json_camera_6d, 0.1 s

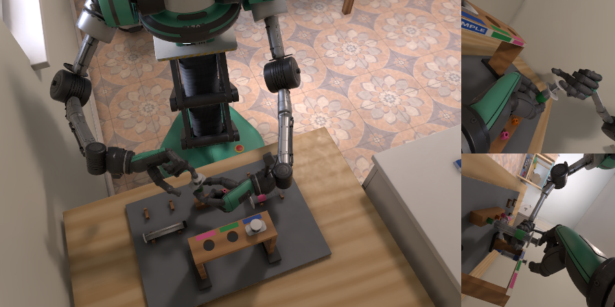R -116 75 912, 74 65 -15, 66 -67 34, 27, tips 14 19 125, 13 79 126, 6 44 73, -10 40 65, -22 39 59. L -79 91 975, -92 -22 34, 37 -79 49, 7, tips 15 -33 124, 15 -67 125, 6 -44 66, -10 -41 59, -20 -38 54. Base. Camera 1000, -3 -52 -85
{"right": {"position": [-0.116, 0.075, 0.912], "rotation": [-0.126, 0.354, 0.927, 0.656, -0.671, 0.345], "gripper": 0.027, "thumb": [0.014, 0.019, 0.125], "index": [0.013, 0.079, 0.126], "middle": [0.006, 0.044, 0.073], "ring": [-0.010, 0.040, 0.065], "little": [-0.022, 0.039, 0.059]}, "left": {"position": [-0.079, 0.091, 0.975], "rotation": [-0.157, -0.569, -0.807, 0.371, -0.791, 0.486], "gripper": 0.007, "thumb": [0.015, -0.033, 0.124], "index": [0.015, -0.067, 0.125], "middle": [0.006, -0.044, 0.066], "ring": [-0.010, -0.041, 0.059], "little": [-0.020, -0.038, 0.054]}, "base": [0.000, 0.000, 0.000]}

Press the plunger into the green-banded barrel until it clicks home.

{"right": {"position": [-0.114, 0.072, 0.907], "rotation": [-0.150, 0.358, 0.922, 0.658, -0.660, 0.363], "gripper": 0.024, "thumb": [0.015, 0.023, 0.124], "index": [0.015, 0.074, 0.125], "middle": [0.006, 0.044, 0.075], "ring": [-0.010, 0.041, 0.066], "little": [-0.021, 0.039, 0.060]}, "left": {"position": [-0.079, 0.092, 0.975], "rotation": [-0.157, -0.569, -0.807, 0.371, -0.791, 0.486], "gripper": 0.000, "thumb": [0.017, -0.050, 0.118], "index": [0.018, -0.050, 0.120], "middle": [0.006, -0.044, 0.066], "ring": [-0.010, -0.041, 0.058], "little": [-0.020, -0.038, 0.054]}, "base": [0.000, 0.000, 0.000]}
